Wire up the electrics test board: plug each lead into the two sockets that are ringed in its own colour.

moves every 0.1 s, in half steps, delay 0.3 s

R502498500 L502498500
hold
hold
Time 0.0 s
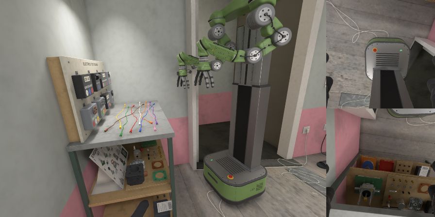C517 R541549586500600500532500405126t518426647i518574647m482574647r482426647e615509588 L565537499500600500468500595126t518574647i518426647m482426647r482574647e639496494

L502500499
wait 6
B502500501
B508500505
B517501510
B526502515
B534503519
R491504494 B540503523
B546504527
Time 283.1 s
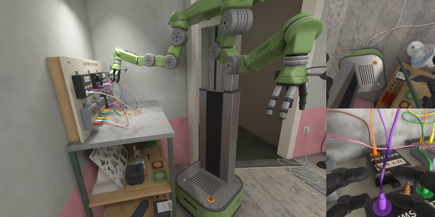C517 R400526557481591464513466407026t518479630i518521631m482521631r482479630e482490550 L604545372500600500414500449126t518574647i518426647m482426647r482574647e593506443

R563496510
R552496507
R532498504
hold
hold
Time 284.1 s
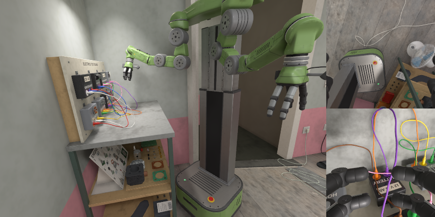C517 R421524560481591464513466407025t518480630i518520630m482521631r482479630e497491547 L604545372500600500414500449126t518574647i518426647m482426647r482574647e593506443

hold
hold
hold
hold
hold
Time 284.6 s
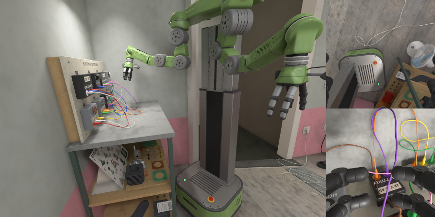C517 R422524560481591464513466407025t518480630i518520630m482521631r482479630e497491547 L604546372500600500414500449126t518574647i518426647m482426647r482574647e593506443

hold
hold
hold
hold
hold
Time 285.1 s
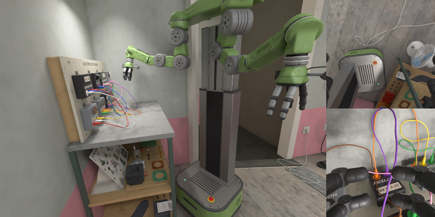C517 R422524560481591464513466407025t518480630i518520630m482521631r482479630e497491547 L604545372500600500414500449126t518574647i518426647m482426647r482574647e593506443

done
